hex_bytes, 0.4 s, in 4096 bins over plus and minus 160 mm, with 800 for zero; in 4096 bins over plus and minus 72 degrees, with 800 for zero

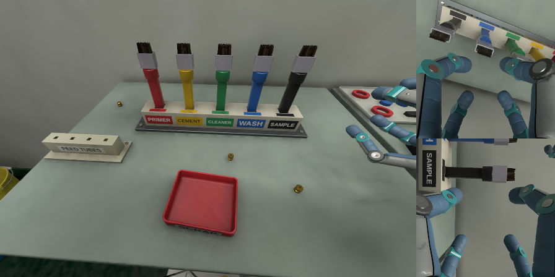R 248 127 180, -38 7 92, 62 -72 31, 68, tips 0 -41 123, 41 0 123, 0 41 123, -41 0 123. L 103 1 308, -1 100 1, -48 0 -88, 45, tips 0 29 123, 29 0 123, 0 -29 123, -29 0 123. Base. Head 12 46. Camera 269, 0 72 69, 100 0 0

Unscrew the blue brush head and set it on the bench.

80080080080080080075B8008008008008008008008008008008008008117FC9088018018F6A43800800800800800800800800800800800800800800800800800
